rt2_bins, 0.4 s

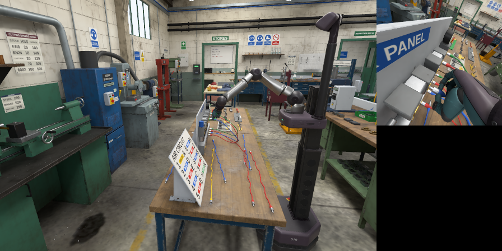R 689 -59 202, 29 1 -96, 4 -100 0, 2, tips 19 34 106, 19 58 108, 6 45 62, -10 43 55, -22 42 50. Base. Camera 596 1656 709, 17 -94 -31, -99 -17 -2

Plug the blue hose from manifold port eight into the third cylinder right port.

0 130 128 128 128 128 128 255 128 134 124 129 122 124 128 128 128 128 128 128 128 128 128 128 128 128
